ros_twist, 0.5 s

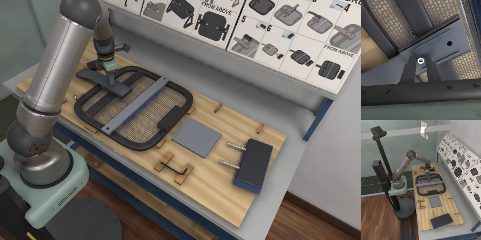R 480 131 826, 0 0 -100, -42 -91 0, 18. Base. Camera -154 -607 1628, 58 34 -74, 55 -83 5

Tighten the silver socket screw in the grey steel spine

twist: {linear: {x: 0.000, y: 0.000, z: 0.000}, angular: {x: 0.00, y: 0.00, z: 1.32}}
gripper: {position: 0.000}
cmd_vel: {linear: {x: 0.000, y: 0.000}, angular: {z: 0.000}}
